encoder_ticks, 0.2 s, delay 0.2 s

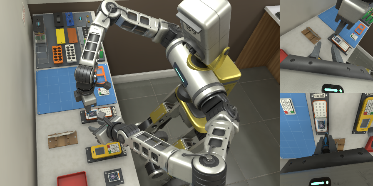R joints 111 20 -116 89 -69 73 55, 470 -73 108, 0 0 -100, -10 99 0, 16. L joints 120 41 -132 118 -92 13 -163, 461 43 139, 37 -67 -64, -88 -48 0, 34. Torso joints 348. Base. Camera 572 534 1006, -30 -54 -78, -93 34 12
3316,2273,726,3058,1268,2881,2674,16,3416,2516,549,3387,998,2193,189,34,348,0,0,2048

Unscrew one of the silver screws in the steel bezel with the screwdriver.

3273,2289,783,3059,1223,2918,2072,0,3415,2515,549,3386,995,2192,191,34,349,0,0,2048
